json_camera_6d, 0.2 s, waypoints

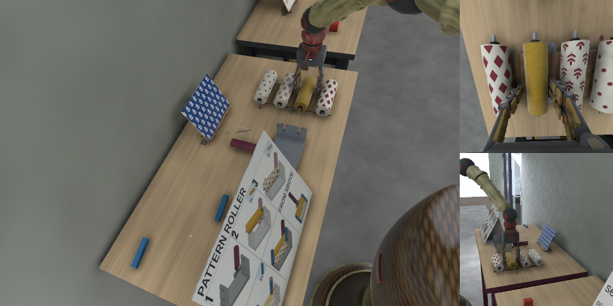R 299 -253 1104, 13 57 81, -92 -24 32, 61. Base. Camera 839, -13 -57 -81
{"arm": {"position": [0.299, -0.253, 1.104], "rotation": [-0.374, 0.788, -0.489, -0.918, -0.239, 0.318], "gripper": 0.061}, "base": [0.000, 0.000, 0.000]}

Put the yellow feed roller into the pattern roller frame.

{"arm": {"position": [0.299, -0.252, 1.107], "rotation": [-0.374, 0.790, -0.487, -0.918, -0.240, 0.315], "gripper": 0.061}, "base": [0.000, 0.000, 0.000]}
